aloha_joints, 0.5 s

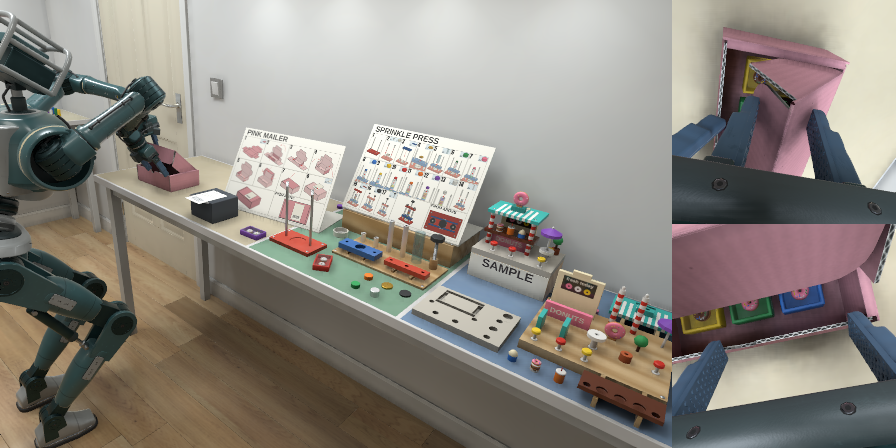R joints 124 4 -118 109 -97 58 -81, 442 41 74, 51 7 -86, 14 -99 0, 102. L joints 123 37 -112 106 -80 77 -16, 479 152 134, 26 4 -96, 95 15 26, 41. Torso joints 258. Base. Camera -307 -1607 600, 68 62 -39, 69 -72 7
[2.141, 0.645, -1.959, 1.852, -1.400, 1.350, -0.281, 0.38, 2.171, 0.074, -2.066, 1.908, -1.696, 1.017, -1.405, 0.92, 0.258, 0.000, 0.000, 0.000]

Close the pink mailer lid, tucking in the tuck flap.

[2.096, 0.655, -2.001, 1.916, -1.469, 1.288, -0.222, 0.53, 2.172, 0.084, -2.054, 1.909, -1.662, 1.019, -1.438, 0.93, 0.257, 0.000, 0.000, 0.000]
